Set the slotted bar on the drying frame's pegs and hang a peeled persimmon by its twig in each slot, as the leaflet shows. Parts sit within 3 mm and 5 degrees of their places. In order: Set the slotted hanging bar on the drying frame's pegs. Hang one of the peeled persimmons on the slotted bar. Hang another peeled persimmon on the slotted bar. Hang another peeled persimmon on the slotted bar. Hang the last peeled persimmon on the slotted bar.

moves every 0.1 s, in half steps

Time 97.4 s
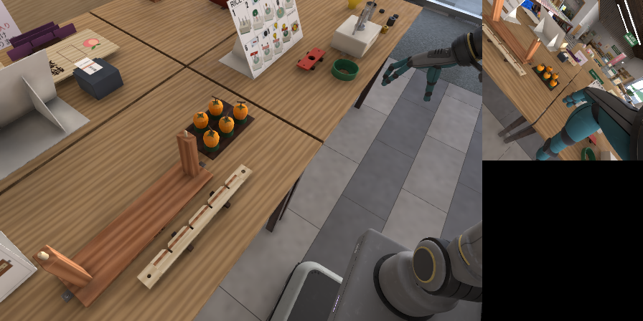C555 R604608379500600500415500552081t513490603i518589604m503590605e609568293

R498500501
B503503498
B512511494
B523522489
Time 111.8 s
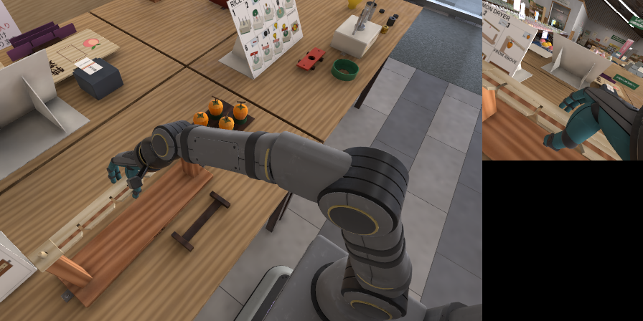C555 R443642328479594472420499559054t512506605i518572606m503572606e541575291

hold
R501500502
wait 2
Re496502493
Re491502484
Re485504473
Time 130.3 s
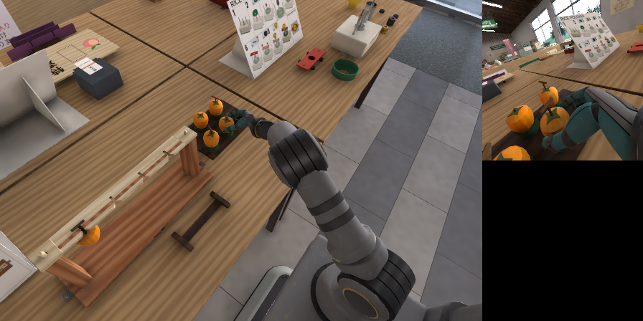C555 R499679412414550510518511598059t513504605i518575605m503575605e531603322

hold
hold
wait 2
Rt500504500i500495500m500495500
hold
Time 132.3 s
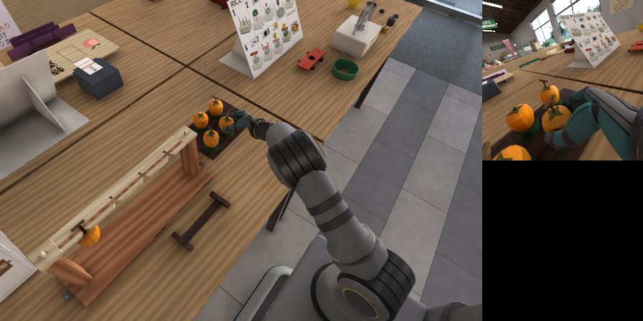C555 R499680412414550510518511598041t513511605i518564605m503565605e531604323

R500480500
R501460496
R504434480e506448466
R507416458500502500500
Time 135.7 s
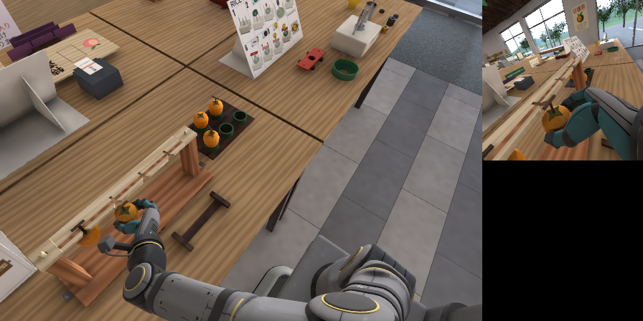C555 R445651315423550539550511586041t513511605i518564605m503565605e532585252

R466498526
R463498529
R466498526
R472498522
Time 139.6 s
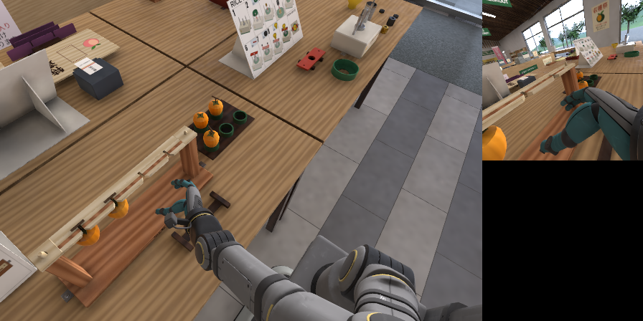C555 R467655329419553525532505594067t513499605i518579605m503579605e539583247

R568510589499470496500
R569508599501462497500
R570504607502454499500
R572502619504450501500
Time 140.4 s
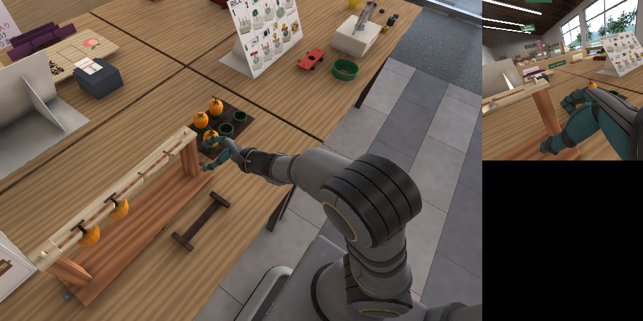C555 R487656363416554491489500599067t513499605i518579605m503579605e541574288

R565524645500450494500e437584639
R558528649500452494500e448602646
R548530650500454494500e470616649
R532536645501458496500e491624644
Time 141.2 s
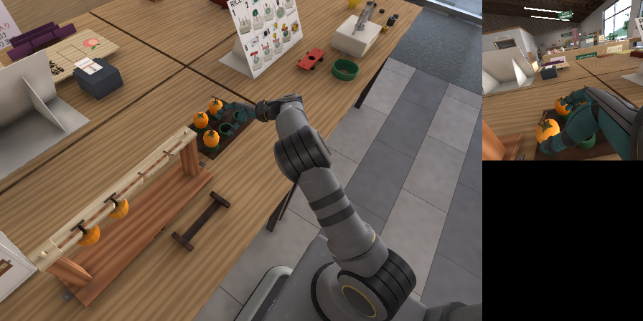C555 R496666399428557460452501588067t512499605i518579605m503579605e534605326

hold
hold
R496502501
hold
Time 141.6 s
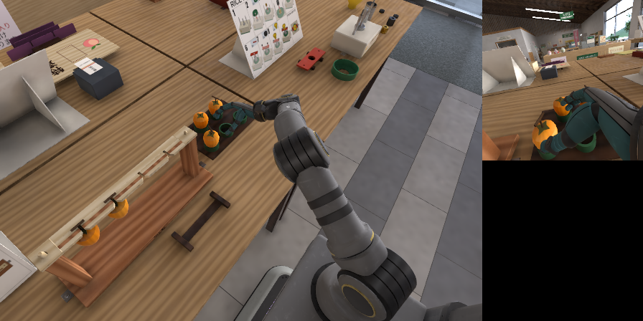C555 R495668401428557460452500587067t512499605i518579605m503579605e534608328

R498500501500500500500
hold
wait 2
R489516493t500501500i500498500m500498500
R478534486i500499500m500499500
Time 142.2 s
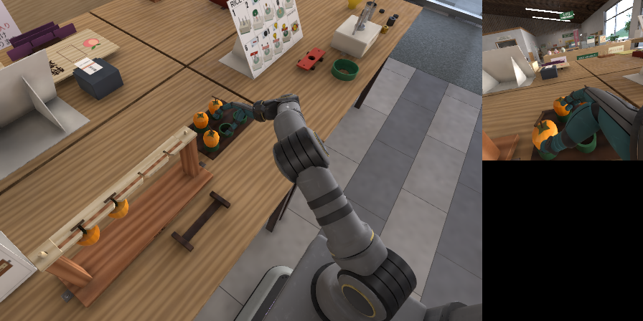C555 R494668401428557460452500587067t513500605i518579605m503579605e534608328

R468552479500502500500t500505500i500496500m500498500
R463558477t500503500i500497500m500497500
R463556479m500498500
R466550482
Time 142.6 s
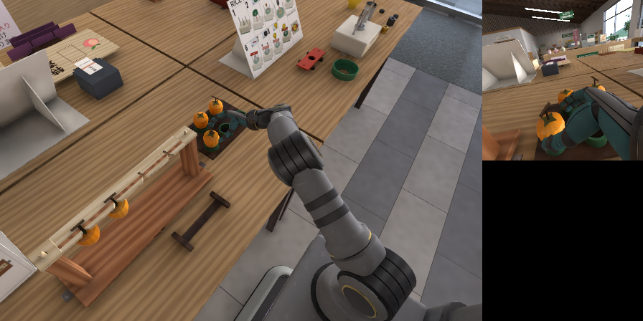C555 R489676398428557461452500588060t513503605i518576605m503576605e532611327

R477536487t500502500i500498500m500499500
Rt500507500i500495500m500497500
Rt500500499i500501500m500499500
Rt500498500i500502500
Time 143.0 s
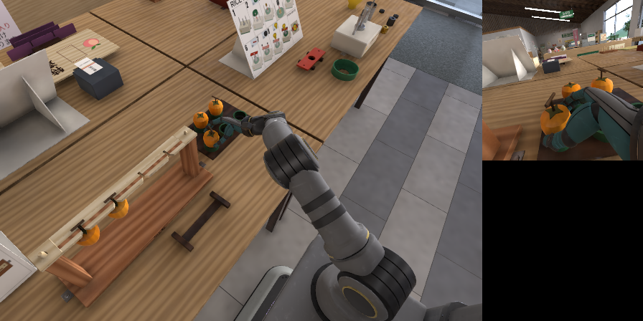C555 R487680396428557461452500588054t513507605i518573605m503575605e530612327

R500502500t500496500m500501500
hold
Rt500503500i500497500m500497500
Rt500504500i500495500m500495500
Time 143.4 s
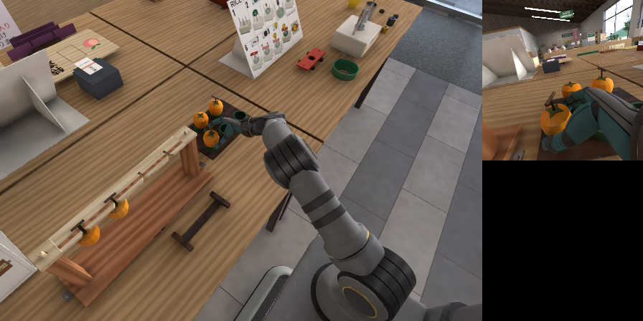C555 R487681396428557461452500588058t513504605i518575605m503575605e530613327

Rt500504500i500495500m500495500
Rt500504500i500495500m500495500
Rt500504500i500495500m500495500
Rt500504500i500495500m500495500
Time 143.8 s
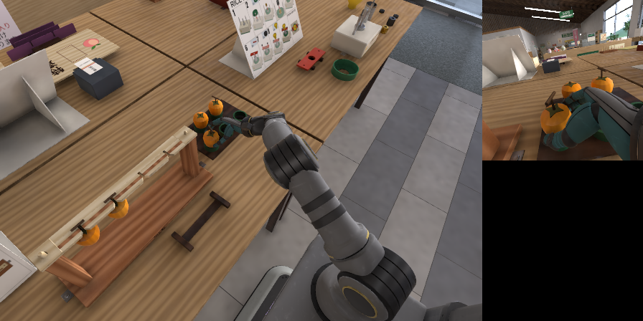C555 R487681396428557461452500588048t513508605i518569605m503569605e530613327

Rt500499500i500498500m500495500
Ri500501500m500495500
Ri500501500m500495500
Rt500501500i500499500m500499500
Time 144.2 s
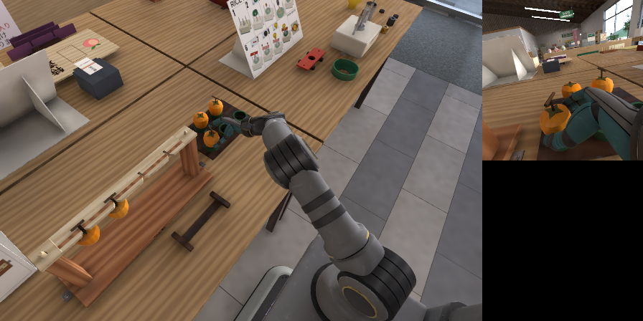C555 R487681396428557461452500588046t513507605i518568605m503563606e530613327

Rt500507500i500496500
Rt501512499i499493499m500498499
Rt501513499i499492499m500496499
Rt501511499
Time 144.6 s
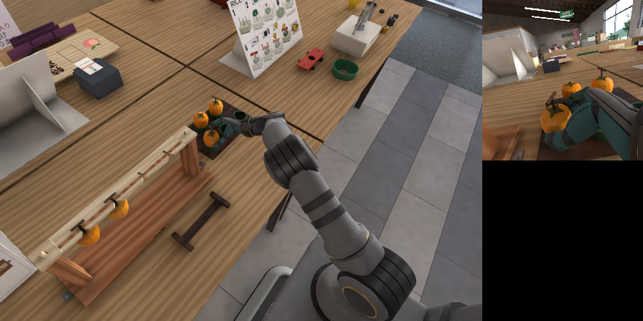C555 R487681396428557461452500588041t513510605i517565605m503563605e530613327

R500498500t500512499i500491499m501494499
hold
hold
hold
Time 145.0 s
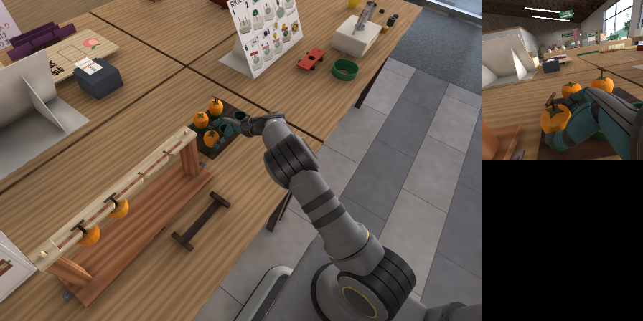C555 R487681396428557461452500588040t512510605i518564605m504562605e530613327

hold
Re513492506
Re525484513
Rt502513499e537478517
R500496500e544474517
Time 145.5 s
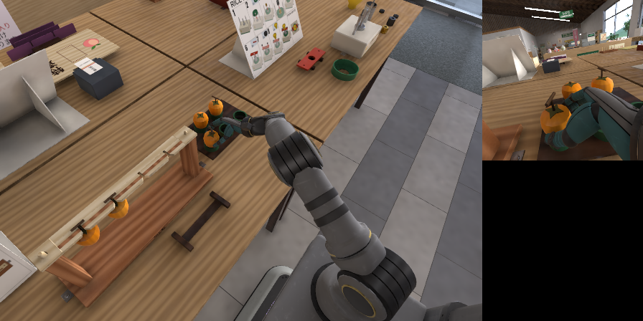C555 R487681396428557461452500588040t512510605i518564605m504562605e533611329

R500482500e540470512
R501462497e532462500
R509438489500504500500
R518422473500510500500
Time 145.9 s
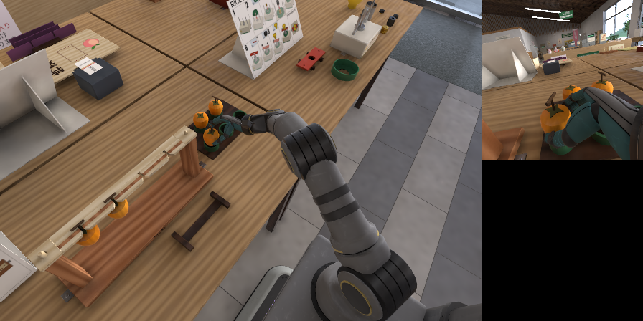C555 R487677396428557461453500588040t513510605i518564605m504562605e538606329

R528420446500524500500
R536428418500536500500
R531444397500544500500
R523458385500548500500
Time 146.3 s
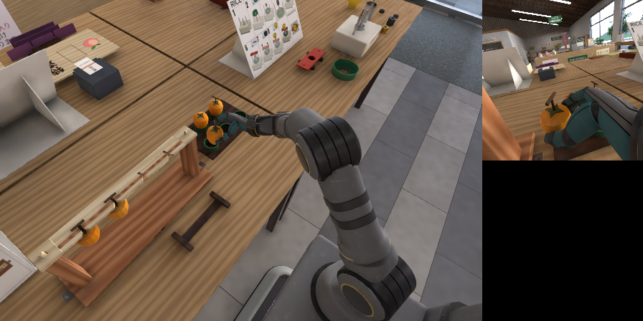C555 R491666387423557473466499594040t513510605i518564605m504562605e541589318

R509470381498550501500
R499478382498550501500
R487482386497552499500
R478484391497552499500
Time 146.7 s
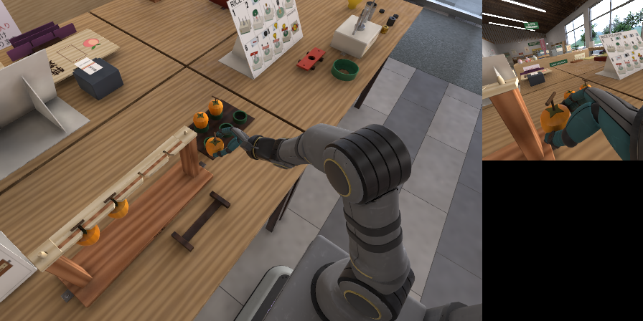C555 R491661371418556494492499600040t513510605i518564605m504562605e546576301

R469484394497552499500
R463486396497552499500
R456486401497552499500
R451486403496552499500
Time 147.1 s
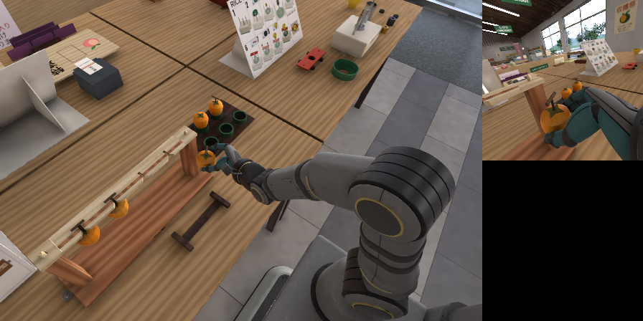C555 R486658357419556516518499598040t513510605i518564605m504562605e550571288

R443486405496552499500
R435484406497552499500
R427482408497552499500
R418482407497552499500
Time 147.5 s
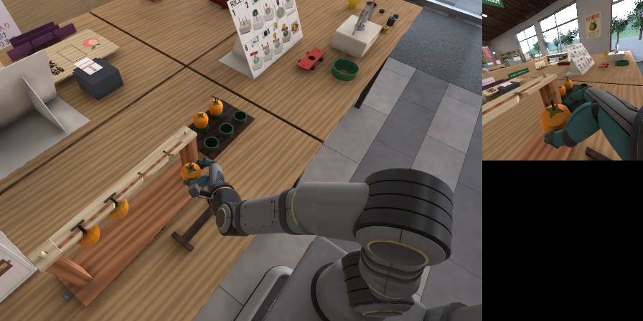C555 R477655344425556536543500590040t513510605i518564605m504562605e547572281

R409482410497550499500e420534455
R403484418497546499500
R410486439497534499500
R426492461
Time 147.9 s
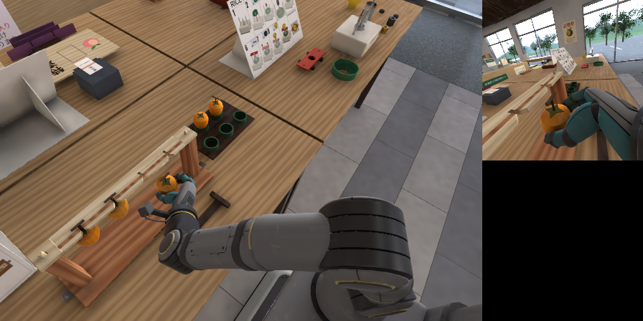C555 R463652333436556552563500577040t513510605i518564605m504562605e535577275

R454494482
R475496494
hold
hold
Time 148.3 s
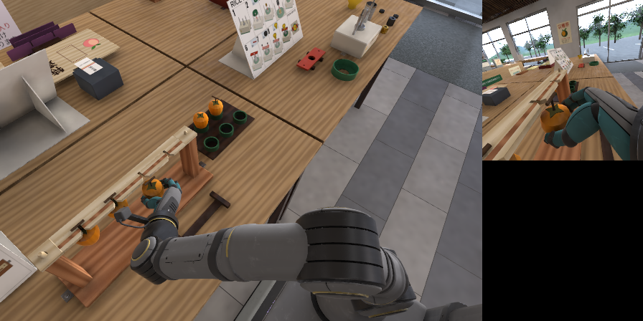C555 R457652330439557555567500575040t513510605i518564605m504562605e531579274

hold
hold
R491500509497498497500
R481500519496496493500
R471500527496496493500
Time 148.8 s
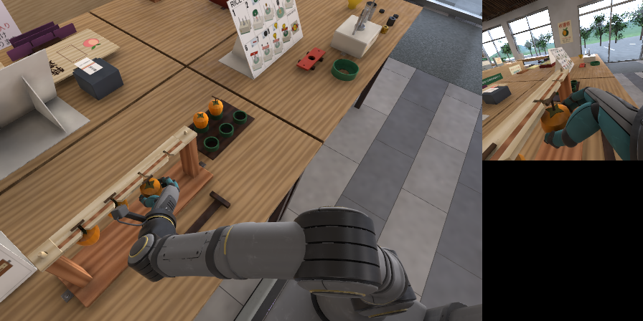C555 R456652332439559553566500575040t513510605i518564605m504562605e530580274

R466500530t500512498i500494499m499495498
R467498528
R473500522
R482500515
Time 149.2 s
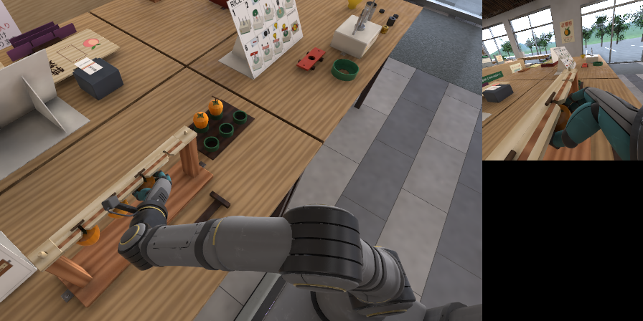C555 R451652335440560552565500576040t512510604i518564605m503561605e527582276

R491502509
R497504505
R501508502
hold
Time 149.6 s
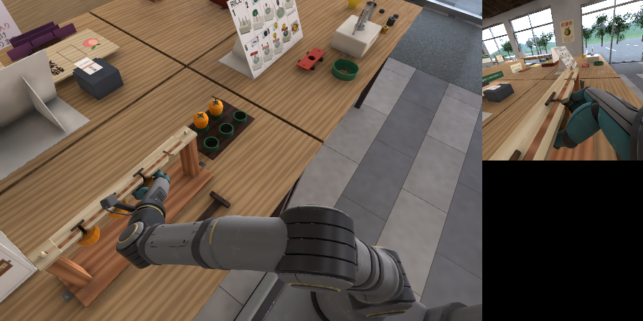C555 R450653336439560552565500576040t512510604i518564605m503561605e526583276

hold
hold
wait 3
Rt500506500i500497500m500498500
Rt499500500i500499500m500499500
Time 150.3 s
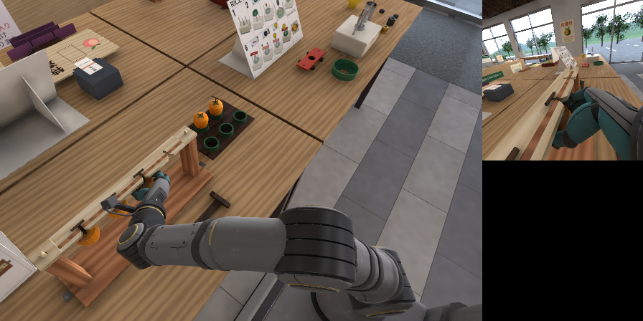C555 R450653336439560552565500576040t512510604i518564605m503561605e526583276

Rt500499500i500501500m500501500
R501500502t500499500i500502500m500502500
Rt500499500i500502500m500502500
Rt500498500i500503500m500503500
Rt500492500i500508500m500511500
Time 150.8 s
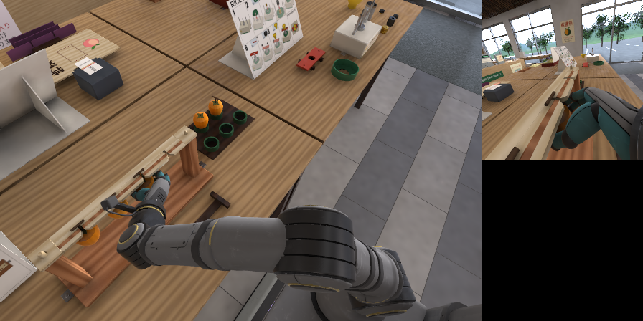C555 R450653336439560552565500576047t512507604i518568605m502565605e526583276

Rt500489500i500512500m501515500
Rt500493500
hold
hold
Rm500501500
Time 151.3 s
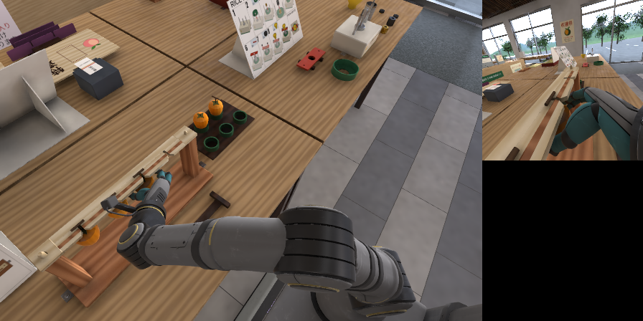C555 R450653336439560552565500576068t512498604i518579605m503579605e526583276

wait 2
R512500492
R525500479
R548500454
R568500431
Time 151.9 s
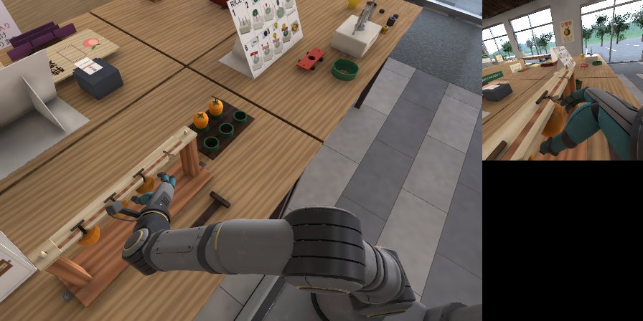C555 R454653332439560552565500576068t512498605i518579605m503579605e528582275

R586506410
R597514398
R601520392
R599522393
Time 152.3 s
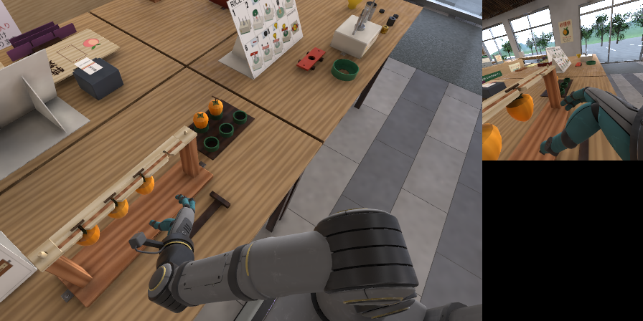C555 R468655317439560552565500576068t512498605i518579605m503579605e536576272

R587520406
R570516424
R547510453
hold
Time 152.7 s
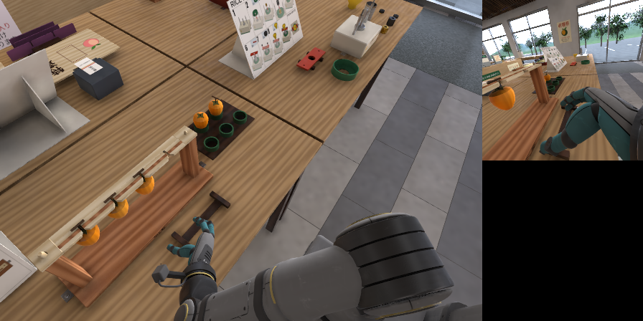C555 R478658306439560552565500576068t512498605i518579605m503579605e541574270

hold
hold
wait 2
R501500502
B500496500
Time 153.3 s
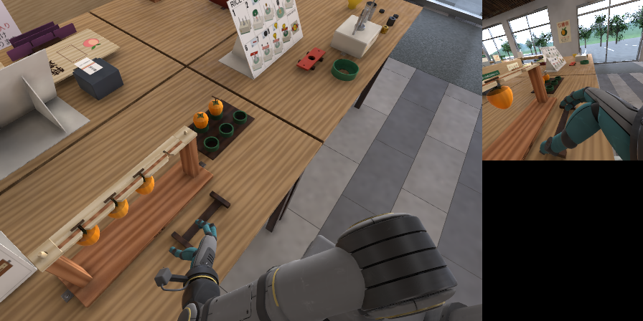C555 R479658305439560552565500576068t512498605i518579605m503579605e542574270

B500488500
B500479500
B500470500
B500462500
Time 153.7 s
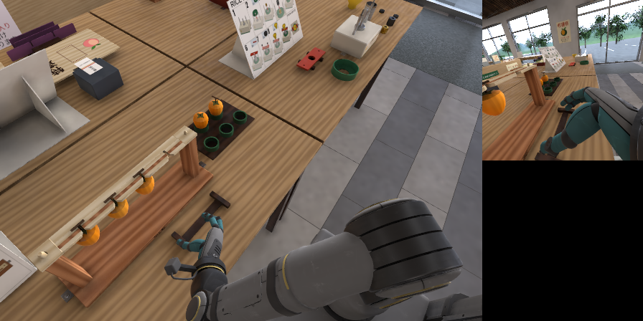C555 R483658311439560552565500576068t512498605i518579605m503579605e546574275

B500454500
B500447501
B500440501
B500434501
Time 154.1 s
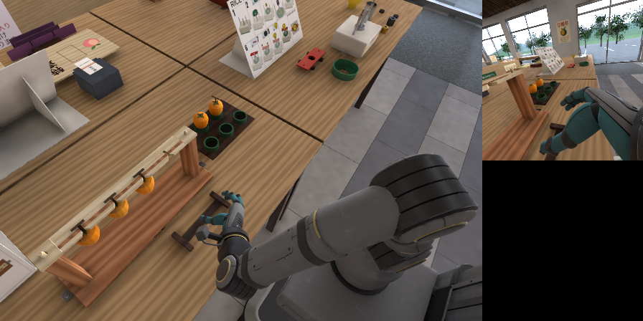C555 R495658327439560552565500576068t512498605i518579605m503579605e559574292

B499430500
B499427500
B500424500
B500423501
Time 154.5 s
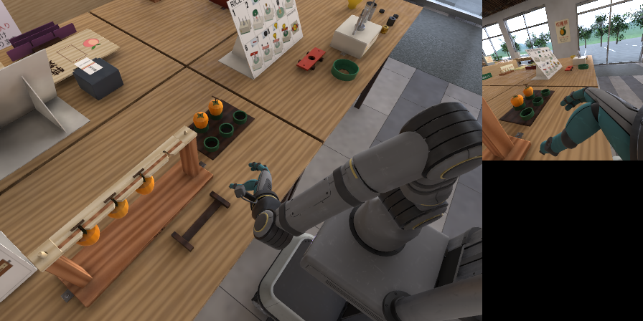C555 R513658349439560552565500576068t512498605i518579605m503579605e576574314

B500423501
B499424501
B500425500
B500428500
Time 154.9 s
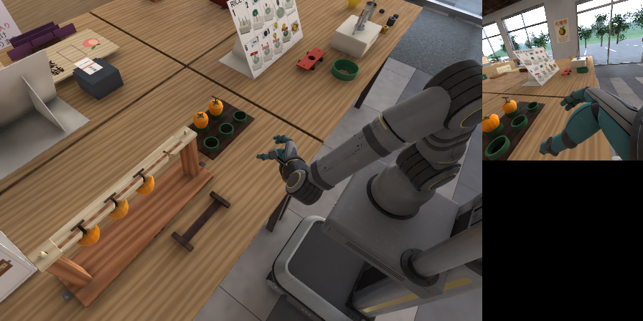C555 R531658374439560552565500576068t512498605i518579605m503579605e595574338

B500432500
B499438501
B499444501
B500451501
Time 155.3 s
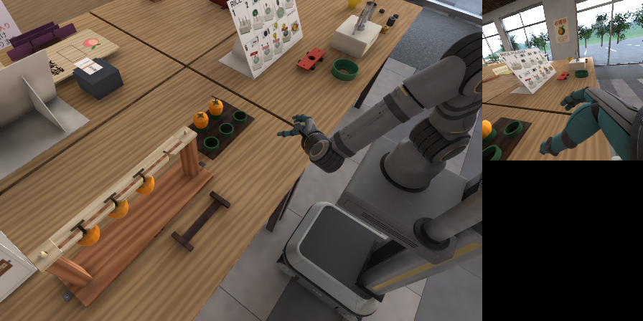C555 R547658394439560552565500576068t512498605i518579605m503579605e610574359

B500458500
B500466500
B500475500
B500484500
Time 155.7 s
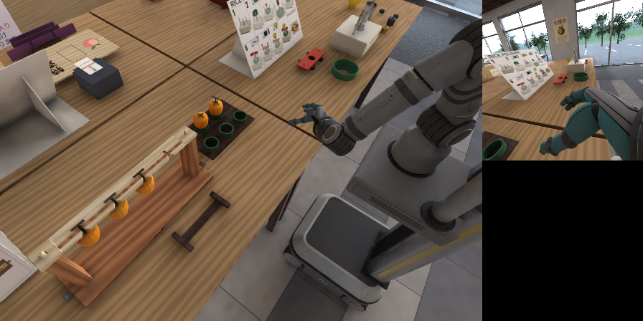C555 R555658405439560552565500576068t512498605i518579605m503579605e619574370

hold
hold
hold
hold
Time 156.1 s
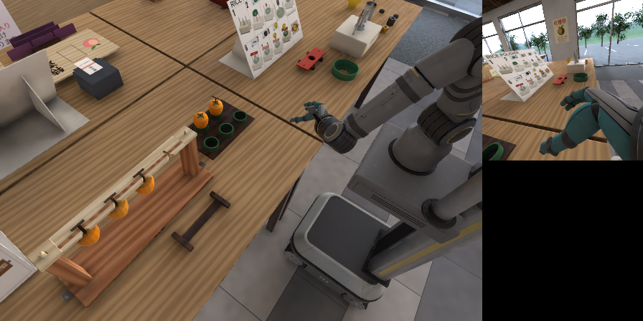C555 R556658406439560552565500576068t512498605i518579605m503579605e620574371

hold
R481502513500488500500t501503500i500498500m500497500
R460504526500476500500t501502500i500499500m500499500
R431508546501456502500t500506501i499496501m500498500
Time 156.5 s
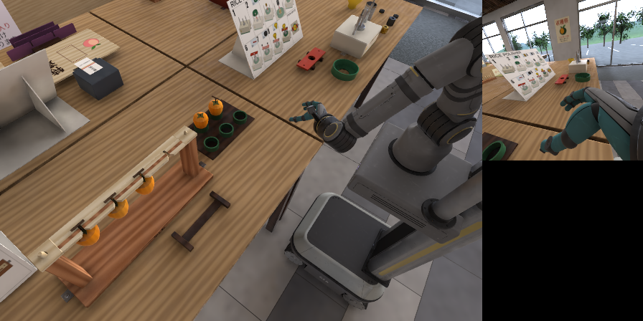C555 R554658407437560550562500579065t513500605i518578605m503578605e619574372

R412510559499438503500t500501500i499500500m500499500
R402510566499426503500t500504500i500498500m500498500
R398510568499418503500t500507500i500495500m500497500
R400508567501416502500t500499500i500501500m500499500
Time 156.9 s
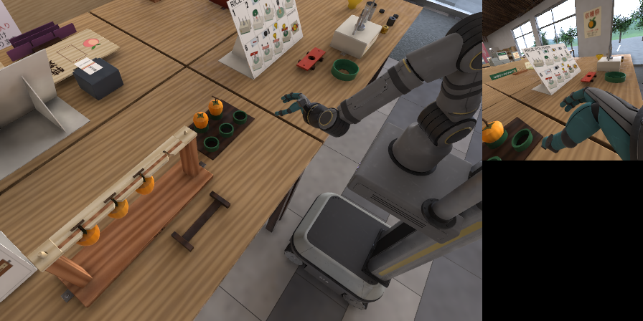C555 R540659416424559527533500594058t513505605i518575606m503576605e618574375

R404508566500414500500t500498500i500501500
R410508566500414500500
R412510565499416498500
R414512565499418498500
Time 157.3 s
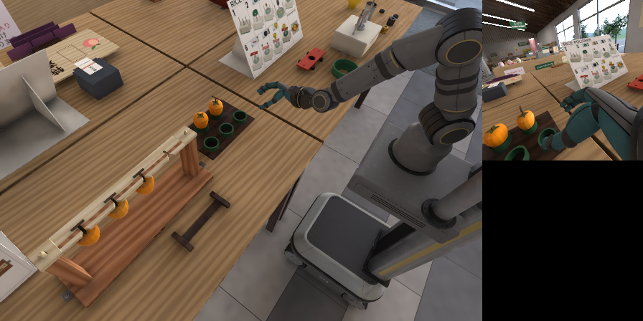C555 R525660424418557493491500600060t513503605i518576606m503576605e614576383

R412512565499418498500
R416510564497424499500
R419508561498430501500
R423506559499436503500
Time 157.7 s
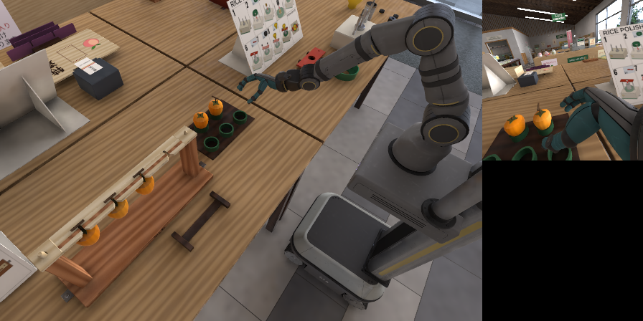C555 R511662431429558461453500588060t513503605i518576606m503576605e610583402

R418506559499440504500e480600623
R411510561499440504500e450618584
R420520550501450502500
R436534528501462497500
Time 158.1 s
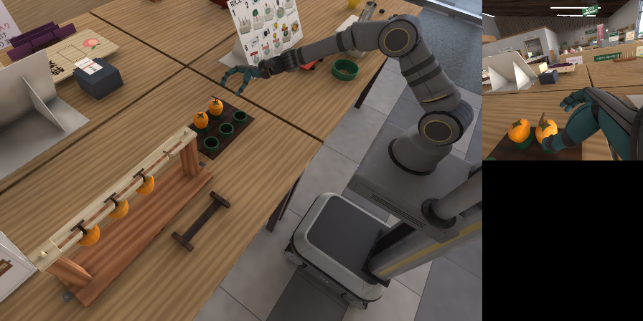C555 R499663439442556441428499570060t513503605i518576606m503576605e605598417

R458534508
R477522499499488498500
hold
hold
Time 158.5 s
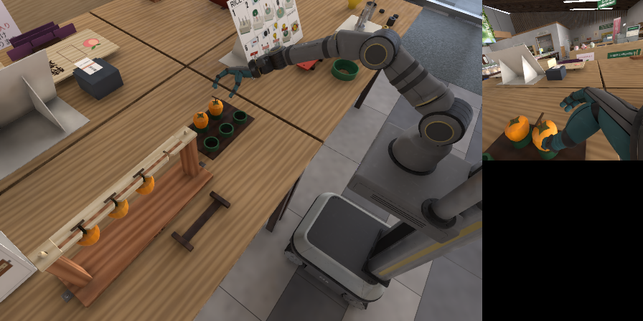C555 R494667440449557436422500562060t513503605i518576606m503576605e599607418

hold
hold
R498502501
R491516492500498500500
